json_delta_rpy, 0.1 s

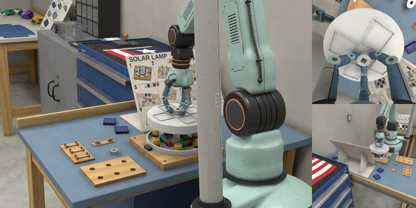R 341 -79 149, -1 0 -100, 99 -11 -1, 28, tips 0 -23 147, 19 11 147, -18 11 146. Base. Camera -664 842 655, 73 -60 -34, -62 -78 4

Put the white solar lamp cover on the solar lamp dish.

{"arm": {"position": {"x": 0.3, "y": -0.1, "z": -7.3}, "grip": 0.10}}
